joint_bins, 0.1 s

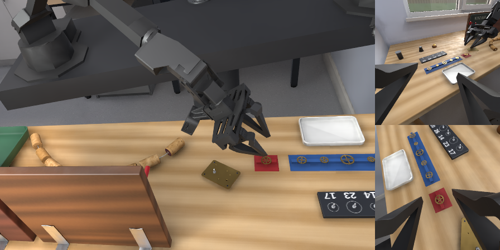R joints 48 54 65 -154 -29 -39, 465 43 66, 21 55 -81, 92 -38 -2, 50. L joints -5 23 164 139 78 -24, 351 363 144, 76 -58 -30, -65 -69 -31, 66. Camera 887 -72 526, -74 -4 -67, 8 98 -16

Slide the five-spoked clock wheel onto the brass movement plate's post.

128 131 126 130 128 123 163 128 128 128 128 128 128 255
